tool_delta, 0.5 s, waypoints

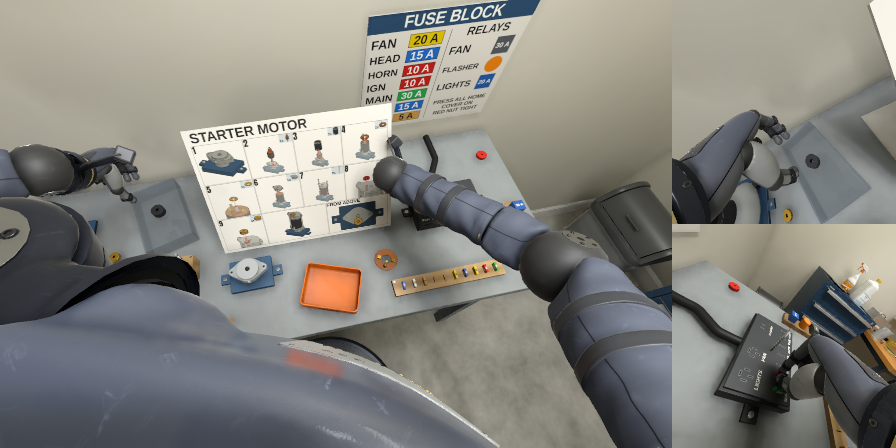R 240 663 381, 15 99 4, 99 -15 4, 0, tips 14 44 122, 16 58 127, 7 45 62, -10 43 56, -22 42 51. L -440 548 369, 0 100 0, 32 0 -95, 44, tips 15 -17 124, 23 -77 125, 6 -76 125, -10 -40 66, -21 -39 60. Base. Head 23 63. Camera 709, 0 89 45, 100 0 0

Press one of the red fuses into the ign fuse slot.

R499499502500500500500t502508497i503485495m500500500r501499501l500500500 L500500500500500501501t500500500m500501500r500500500l501500500 B500500500 E500500
